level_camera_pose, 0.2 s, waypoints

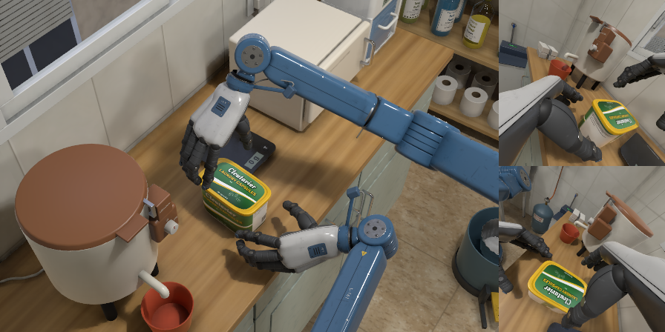R -60 1108 931, 1 100 0, -67 1 -75, 135, tips 21 -12 176, 30 143 179, 6 145 178, -18 146 173, -40 145 147. L 36 1209 826, -59 41 69, 76 1 65, 129, tips 22 10 176, 29 -137 180, 6 -143 178, -18 -144 173, -40 -143 148. Camera 2173, 0 77 64, 100 0 0
R485777483501600500433501425135t500500500i500500500m500500500r500500500l500500500 L509802457441541569576501565129t500500500i500500500m500500500r500500500l500500500

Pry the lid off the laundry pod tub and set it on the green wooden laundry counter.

R485781483501600500433501425135i500503499l500500501 L504804463440541569576500565124t500497500i501495498m500503500r500504500l500501500
